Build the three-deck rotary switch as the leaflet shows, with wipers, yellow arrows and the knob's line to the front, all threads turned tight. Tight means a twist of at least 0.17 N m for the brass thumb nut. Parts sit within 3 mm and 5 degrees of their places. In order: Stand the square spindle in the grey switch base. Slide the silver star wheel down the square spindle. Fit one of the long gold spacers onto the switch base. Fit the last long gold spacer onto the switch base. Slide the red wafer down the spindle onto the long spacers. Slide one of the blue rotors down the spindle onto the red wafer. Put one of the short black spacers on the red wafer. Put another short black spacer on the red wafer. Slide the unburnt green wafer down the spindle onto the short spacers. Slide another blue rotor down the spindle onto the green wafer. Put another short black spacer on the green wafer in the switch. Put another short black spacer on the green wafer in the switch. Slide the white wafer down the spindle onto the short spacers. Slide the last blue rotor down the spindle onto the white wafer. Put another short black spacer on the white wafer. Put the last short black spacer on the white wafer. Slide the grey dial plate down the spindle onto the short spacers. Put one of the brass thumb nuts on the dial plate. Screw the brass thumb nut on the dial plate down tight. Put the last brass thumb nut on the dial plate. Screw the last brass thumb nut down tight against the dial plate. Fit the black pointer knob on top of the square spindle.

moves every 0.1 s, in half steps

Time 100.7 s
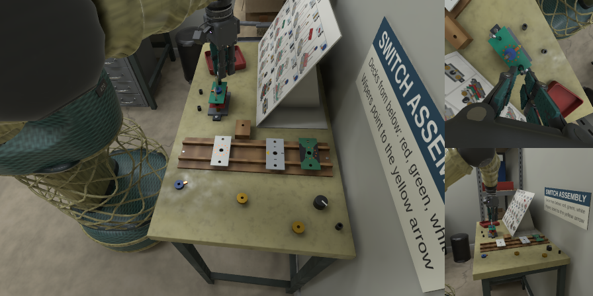C553 R493608401500600499450501587018e465519288

R468428505500488500500e477472492
R437452511500480500500e482476498
R419488515500476500500e490486501
R415522517500474502500e503498508
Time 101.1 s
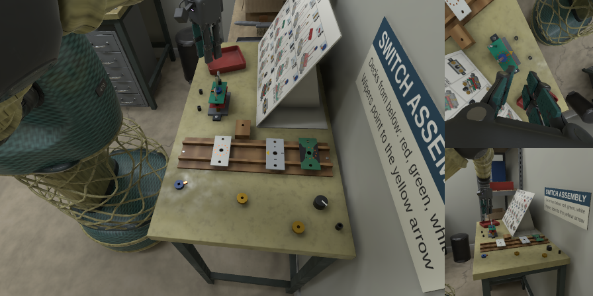C553 R484595402501600499441501581026e461513287

R424550518498472502500e518512516
R442564519500472502500e526522521
R487574513500474502500e534538518
R529576507500478502500e538550514
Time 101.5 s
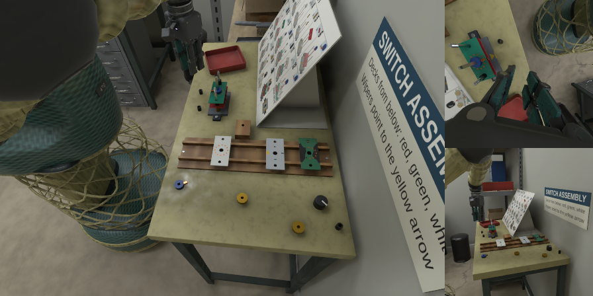C553 R470608406500600498424501565026e466518292

R533564504500484500500e531544509
R516546502502492500500
R504522502
hold
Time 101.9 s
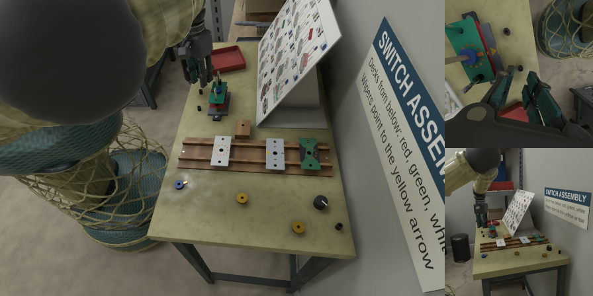C553 R475619407499600499419500559026e471525293

hold
hold
R502516502500500500493
R502534502
